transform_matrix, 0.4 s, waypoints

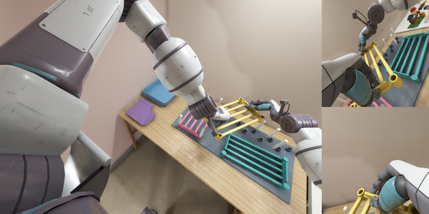R 870 -118 204, 20 78 -59, 95 -30 -8, 4, tips 22 46 153, 31 70 154, 6 71 154. L 591 18 213, 14 5 -99, -83 56 -9, 3, tips 21 -47 152, 29 -70 154, 6 -70 154. Base. Camera 143 45 760, 54 38 -75, 58 -82 0
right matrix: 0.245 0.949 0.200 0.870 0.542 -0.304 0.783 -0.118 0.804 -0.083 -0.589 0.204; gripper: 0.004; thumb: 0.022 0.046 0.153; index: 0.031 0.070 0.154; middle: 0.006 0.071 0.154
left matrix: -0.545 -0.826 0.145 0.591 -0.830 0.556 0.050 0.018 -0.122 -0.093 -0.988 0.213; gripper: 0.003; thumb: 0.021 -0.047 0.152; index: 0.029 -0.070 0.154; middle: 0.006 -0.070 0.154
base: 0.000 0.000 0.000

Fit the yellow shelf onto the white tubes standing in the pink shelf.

right matrix: 0.090 0.996 -0.019 0.897 0.590 -0.037 0.807 -0.038 0.803 -0.084 -0.590 0.209; gripper: 0.000; thumb: 0.025 0.074 0.141; index: 0.029 0.053 0.147; middle: 0.007 0.060 0.150
left matrix: -0.298 -0.946 0.130 0.589 -0.946 0.311 0.092 0.017 -0.127 -0.096 -0.987 0.218; gripper: 0.000; thumb: 0.025 -0.072 0.142; index: 0.029 -0.053 0.147; middle: 0.007 -0.062 0.150
